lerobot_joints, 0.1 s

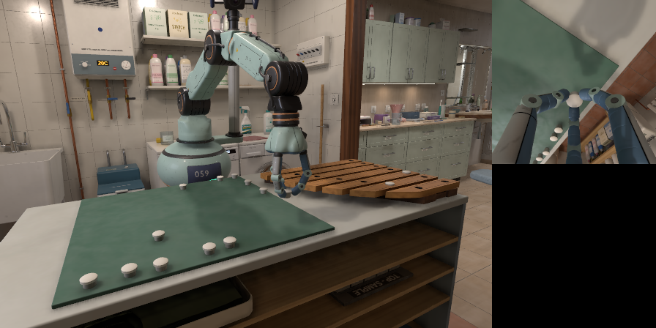R joints -2 55 56 -1 62 2, 667 22 91, 3 0 -100, 100 0 3, 20, tips 0 -17 146, 15 9 146, -17 10 146. Torso joints 317. Base. Camera 1199 -333 294, -88 42 -21, 43 90 -3
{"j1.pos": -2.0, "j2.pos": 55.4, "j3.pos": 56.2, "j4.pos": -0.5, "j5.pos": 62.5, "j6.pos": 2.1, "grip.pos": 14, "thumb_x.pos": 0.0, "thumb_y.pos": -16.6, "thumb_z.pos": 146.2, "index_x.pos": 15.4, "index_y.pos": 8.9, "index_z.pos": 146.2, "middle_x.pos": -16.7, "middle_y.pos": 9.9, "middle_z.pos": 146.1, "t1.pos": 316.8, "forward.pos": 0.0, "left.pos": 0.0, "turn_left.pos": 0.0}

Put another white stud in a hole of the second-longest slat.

{"j1.pos": -6.3, "j2.pos": 51.9, "j3.pos": 63.5, "j4.pos": -0.8, "j5.pos": 59.0, "j6.pos": 6.5, "grip.pos": 4, "thumb_x.pos": 0.0, "thumb_y.pos": -1.8, "thumb_z.pos": 139.1, "index_x.pos": -3.5, "index_y.pos": -2.3, "index_z.pos": 135.2, "middle_x.pos": 2.5, "middle_y.pos": -1.7, "middle_z.pos": 135.7, "t1.pos": 316.8, "forward.pos": 0.0, "left.pos": 0.1, "turn_left.pos": 0.0}
